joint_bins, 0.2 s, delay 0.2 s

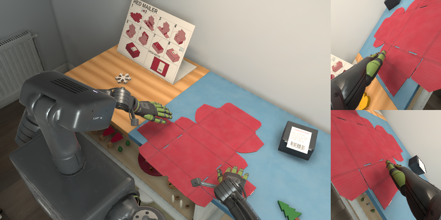R joints 80 68 -105 127 38 -50 54, 423 -229 884, 5 -7 -100, 92 39 1, 28, tips 55 104 74, 26 140 101, 4 153 103, -18 145 97, -40 123 85. L joints 49 56 -62 120 42 -68 35, 461 200 896, 4 11 -99, -91 42 1, 29, tips 55 -104 74, 27 -144 97, 5 -152 103, -17 -145 97, -40 -123 85. Torso joints 437. Base. Camera -141 -454 1893, 51 47 -72, 68 -74 0

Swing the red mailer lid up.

109 123 134 132 103 143 141 75 128 128 128 128 130 126 128 128 128 128 128 128 128 128 128 133 132 127 102 177 155 65 79 128 128 128 128 128 128 128 128 128 128 128 128 128 128 128 129 128 128 128
